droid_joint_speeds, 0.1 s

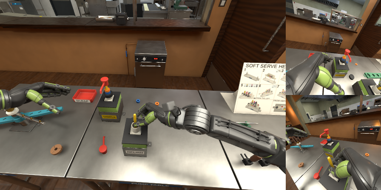R joints 61 34 -73 125 49 -47 86, 364 93 1042, -28 71 -65, 92 39 2, 0, tips 16 38 124, 16 58 125, 7 45 65, -10 43 57, -22 41 52. L joints 89 116 -87 125 118 -36 32, 363 374 1115, 25 -73 -64, -94 -33 0, 96, tips 15 12 123, 21 -106 124, 4 -106 125, -13 -107 122, -28 -104 102. Torso joints 461. Base. Head 11 43. Camera 103 17 1436, 72 13 -68, 18 -98 0

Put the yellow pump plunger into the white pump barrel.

[-0.01, -0.01, -0.01, -0.01, -0.02, 0.00, 0.00, 1.00, 0.000, -0.026, 0.005, 0.000, 0.026, 0.005, 0.000, 0.000, 0.000, 0.000, 0.000, 0.000, 0.000, 0.000, 0.000, 0.00, 0.00, 0.00, 0.00, 0.00, 0.00, 0.00, 0.00, 0.000, 0.000, 0.000, 0.000, 0.000, 0.000, 0.000, 0.000, 0.000, 0.000, 0.000, 0.000, 0.000, 0.000, 0.000, 0.000, 0.000, 0.000, 0.00, 0.00, 0.00]
